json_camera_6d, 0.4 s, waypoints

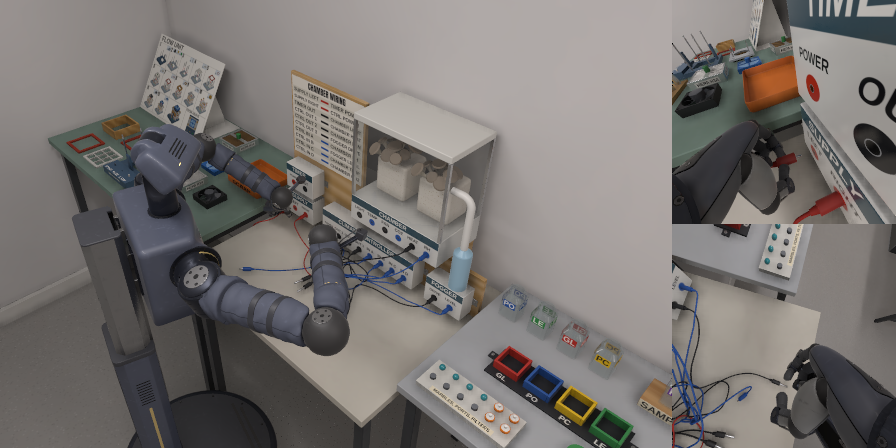R -6 174 1585, -14 24 96, 38 91 -18, 9, tips 18 30 106, 18 64 108, 7 43 74, -10 40 66, -22 39 60. L -189 -37 2169, 28 55 78, 70 44 -56, 0, tips 18 -36 105, 19 -57 107, 6 -45 63, -10 -43 56, -22 -42 51. Base. Camera 2133, 1 -79 -61
{"right": {"position": [-0.006, 0.174, 1.585], "rotation": [0.916, -0.335, 0.220, 0.375, 0.910, -0.176], "gripper": 0.009, "thumb": [0.018, 0.030, 0.106], "index": [0.018, 0.064, 0.108], "middle": [0.007, 0.043, 0.074], "ring": [-0.010, 0.040, 0.066], "little": [-0.022, 0.039, 0.060]}, "left": {"position": [-0.189, -0.037, 2.169], "rotation": [0.660, -0.705, 0.260, 0.697, 0.444, -0.564], "gripper": 0.000, "thumb": [0.018, -0.036, 0.105], "index": [0.019, -0.057, 0.107], "middle": [0.006, -0.045, 0.063], "ring": [-0.010, -0.043, 0.056], "little": [-0.022, -0.042, 0.051]}, "base": [0.000, 0.000, 0.000]}

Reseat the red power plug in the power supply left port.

{"right": {"position": [-0.007, 0.173, 1.585], "rotation": [0.916, -0.337, 0.219, 0.377, 0.909, -0.177], "gripper": 0.009, "thumb": [0.017, 0.030, 0.106], "index": [0.018, 0.063, 0.108], "middle": [0.007, 0.043, 0.074], "ring": [-0.010, 0.040, 0.066], "little": [-0.021, 0.040, 0.058]}, "left": {"position": [-0.185, -0.035, 2.176], "rotation": [0.660, -0.705, 0.261, 0.697, 0.443, -0.564], "gripper": 0.000, "thumb": [0.022, -0.060, 0.090], "index": [0.025, -0.033, 0.088], "middle": [0.006, -0.045, 0.063], "ring": [-0.010, -0.043, 0.056], "little": [-0.022, -0.042, 0.051]}, "base": [0.000, 0.000, 0.000]}
